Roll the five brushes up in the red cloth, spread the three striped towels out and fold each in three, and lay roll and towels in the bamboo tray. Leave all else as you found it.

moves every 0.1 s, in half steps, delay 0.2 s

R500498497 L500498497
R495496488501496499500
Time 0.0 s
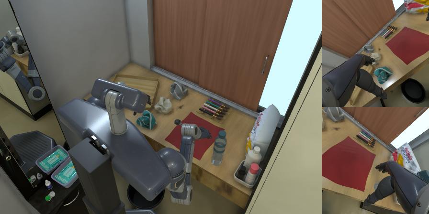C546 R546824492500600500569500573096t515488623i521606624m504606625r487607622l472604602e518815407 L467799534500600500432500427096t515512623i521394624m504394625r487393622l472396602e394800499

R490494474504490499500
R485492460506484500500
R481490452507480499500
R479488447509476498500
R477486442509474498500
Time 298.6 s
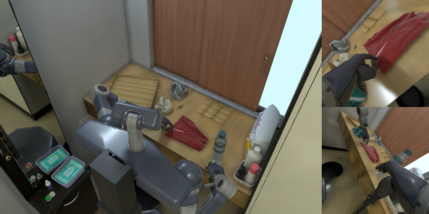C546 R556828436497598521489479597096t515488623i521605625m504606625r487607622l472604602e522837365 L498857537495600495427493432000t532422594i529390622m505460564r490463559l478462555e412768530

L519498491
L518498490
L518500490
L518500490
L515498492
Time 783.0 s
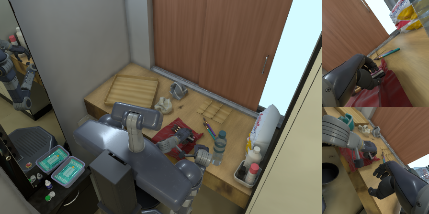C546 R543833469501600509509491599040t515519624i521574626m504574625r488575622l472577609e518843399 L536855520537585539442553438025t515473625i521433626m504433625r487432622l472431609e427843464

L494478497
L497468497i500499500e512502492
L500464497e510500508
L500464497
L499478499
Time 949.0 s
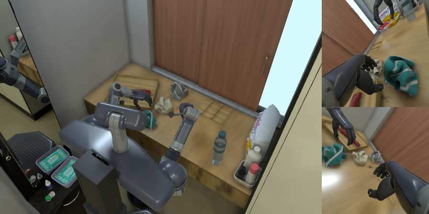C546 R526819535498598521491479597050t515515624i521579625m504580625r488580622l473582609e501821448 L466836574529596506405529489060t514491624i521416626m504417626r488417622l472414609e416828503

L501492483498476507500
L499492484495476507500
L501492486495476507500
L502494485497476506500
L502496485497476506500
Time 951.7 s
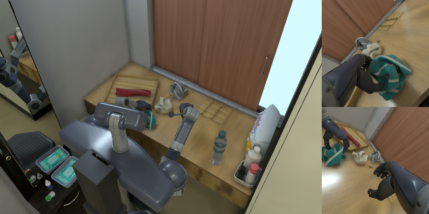C546 R526819535498598521491479597050t515515624i521580625m504580625r488580622l473582609e501821448 L466848566511599508422514438047t515481624i521420626m504419625r487420621l473418609e419838484

Lt500492498i500507499m500507499r500508500l500508500
Lt500501501m500505500r500508500l499508500
Lt499506502i500500501m500502500r500503500l499504500
Lt499512503i500496501m500499501r500498500l500498500
Lt499515502i500494501m500497501r500495500l500495500
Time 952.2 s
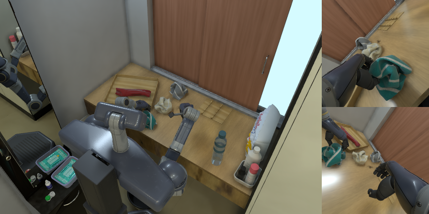C546 R526819535498598521491479597050t515515624i521579625m504580625r488580622l473582609e501821448 L466848566511599508422514438021t516465621i521431624m504428624r487429621l472427609e419838484

Lt500513502m500497501
hold
hold
Lt500501500i500499500
Lt500497500i500502500m500503500r500503500l500503500
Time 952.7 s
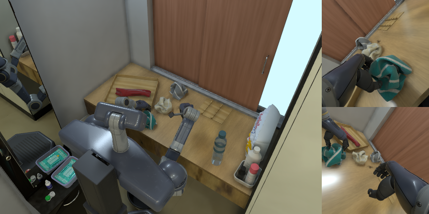C546 R526819535498598521491479597050t515515624i521580625m504580625r488580622l473582609e501821448 L466848566511599508422514438042t515482625i521425625m504425625r487424621l472423609e419838484

Lt500489498i500504499r500506500l500506500
Lt501480496i500509499m500505499
Lt502475493i500512498m500506498r500504500l500504500
Li500510498m500506498r500503500l500503500
Lt501489497i500508498m500506499r500505500l500505500
Li500505499m500505500r500505500l500505500
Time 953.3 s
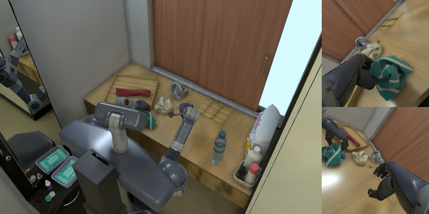C546 R526819535498598521491479597050t515515624i521579625m504580625r488580622l473582609e501821448 L466848566511599508422514438007t517457619i521437623m504432624r487431621l472429609e419838484

Lt500497500i500505500m500504500r500505500l500505500
Lt500495499i499506499m500504500r500504500l500504500
Lt500493498i499507498m500504499r500504500l500504500
Lt500491497i499508497m500504499r500503500l500503500
Li500509497m500504499r500503500l500503500
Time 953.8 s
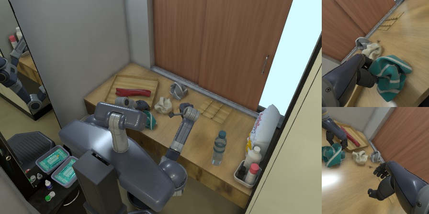C546 R526819535498598521491479597050t515515624i521580625m504580625r488580622l473582609e501821448 L466848566511599508422514438001t517455619i521440624m504438624r487438621l472436609e419838484

Lt501491496i500510497
Lt501491496m501504499r500502500l500502500
Lt501490496i500511497
Lm500504499r500502500
Li500512497m500504499l500501500
Lt500489495i499512496m500505499l500502500
Lt500488495i499513496r500501500
Lm500505498r500501500l500502500
Lt501487494r500502500
Lt501486494i499514495m500505498l500501500
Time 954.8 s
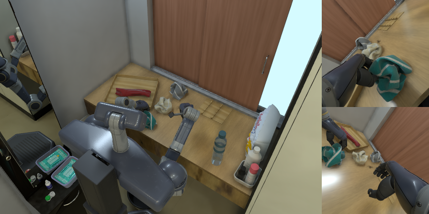C546 R526819535498598521491479597050t515515624i521580625m504580625r488580622l473582609e501821448 L466848566511599508422514438000t517454620i521440625m504442624r487444621l473443609e419838484

Ll500501500
hold
L500496497m501506498
R502498493503506503500 L500476497501500499500r500501500
R503496489505510506500 L503452497504500496500l500501500
R505494487507514510500 L504440496505500493500
R504492486508516512500 L504438496505500493500t501486494
R505492485508518512500 L506440495505500493500
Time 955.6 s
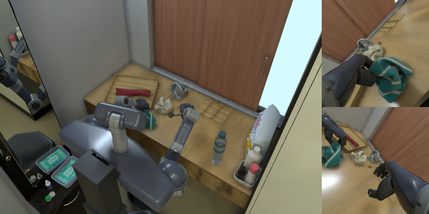C546 R527818534496597524496476597050t515515624i521580625m504580625r488580622l473582609e500823446 L467842566513599510423516439000t517454621i520439625m505442625r487446621l473444609e420837486

R506492483509520513500 L506440495505500493500i500515495
R505494482509520513500 L509440495505500493500t501485493e495488524
R507492481509522513500 L512440492507500493500m500506497e496488522
R507492481511524515500 L512440492508500490500r500501500
R507492481512524516500 L515440492508500490500
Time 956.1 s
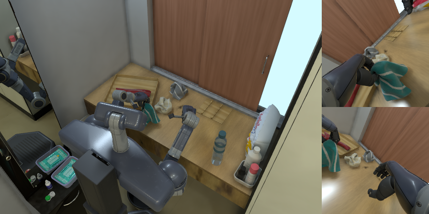C546 R528817531489594533518469593050t515515624i521580625m504580625r488580622l473582609e496827441 L469825566519597515424524440000t517454621i521439626m505442625r487446621l473444609e419835492

R508490479512524516500 L517438492509500489500l500501500
R507490478510526518500 L519440491509500489500
R505492479512526519500 L520440490508500490500
R507492478513526518500 L520442490508500490500
R507490478512528516500 L522442491509500489500
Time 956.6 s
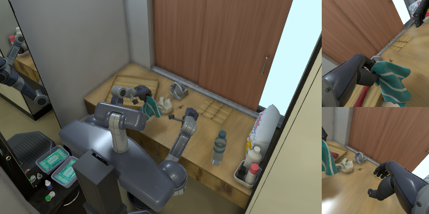C546 R530814526484587546545464582050t515515624i521580625m504580625r488580622l473582609e493831433 L473809564528593523427536442000t517454621i521439626m504442625r487447621l473445609e421831498

R507490478512528519500 L522442491509500489500
R507492478512528519500 L522446488508500490500i499516494
R507492478513528518500e480508475 L525450488508500490500
R504490478513528518500 L527456489508500490500
R504492478512528519500 L530460489506500492500
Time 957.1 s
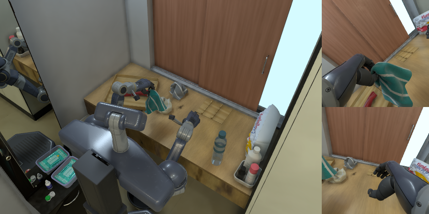C546 R532811521484578561570465562050t515515624i521580625m504580625r488580622l473582609e488835425 L480794562537588529431547445000t517454621i521439626m504442625r487447621l473445609e424827504

R505492479512526519500 L535466488506500495500
R507492478513526518500 L538472485504500496500
R505492479512528516500 L539474484503500494500
R505490479510526518500 L538474485505500493500
R504492480510526518500 L536476486506500495500
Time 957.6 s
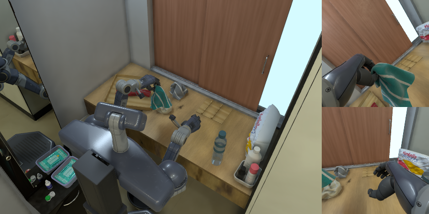C546 R533809516489567574589473537050t515515624i521580625m504580625r488580622l473582609e484836419 L489784560542584533434554447000t517454621i520439626m504442625r487447621l473445609e429824507

R504492480512526516500 L538478485506500495500
R502492482511524515500 L540476485505500493500
R505494482511522515500 L540476485505500493500
R504494483509520513500 L538476485504500496500
R502494485509520513500 L538478485504500496500
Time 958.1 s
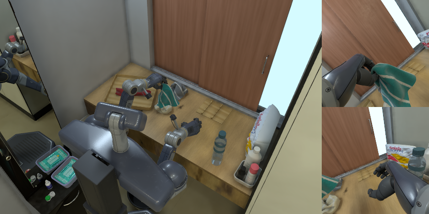C546 R534807512498559581598484514050t515515624i521580625m504580625r488580622l473582609e481836417 L499778557546581537437559449000t517454621i520439626m504442625r487447621l473445609e433823508

R501494486509518513500 L538478485505500493500
R502494487506516513500 L538476485505500493500
R502494487507516510500 L539476486506500495500
R502496487505514509500 L536478486506500495500
R500496492504508504500 L525486488
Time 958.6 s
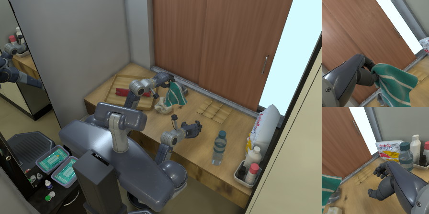C546 R536805509507551586600497494050t515515624i521580625m504580625r488580622l473582609e477834416 L511771554551576540441565452000t517454621i520439626m504442625r487447621l473445609e440819509

hold
hold
hold
hold
hold
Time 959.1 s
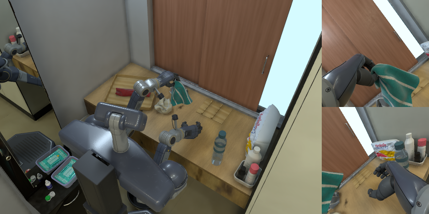C546 R536804508510549587599500489050t515515624i521580625m504580625r488580622l473582609e476834416 L515769552552575542442567453000t517454621i520439626m504442625r487447621l473445609e442818509

R501500499e493496504 L497498497
hold
hold
R500500497
hold
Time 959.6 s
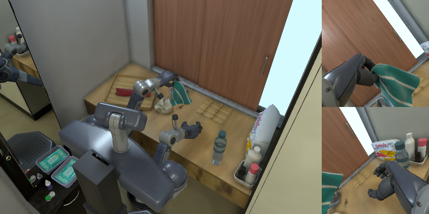C546 R536804508510549587599500489050t515515624i521580625m504580625r488580622l473582609e475834417 L515769552552575542442567453000t517454621i520439626m504442625r487447621l473445609e442819509

hold
hold
hold
hold
hold
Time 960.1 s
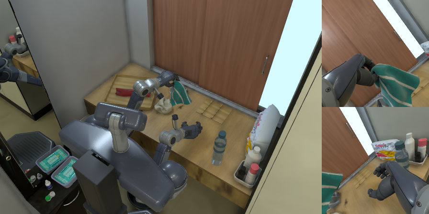C546 R536804508510549587599500489050t515515624i521580625m504580625r488580622l473582609e475834416 L515769552552575542442567453000t517454621i520439626m504442625r487447621l473445609e442818509

hold
hold
hold
hold
hold
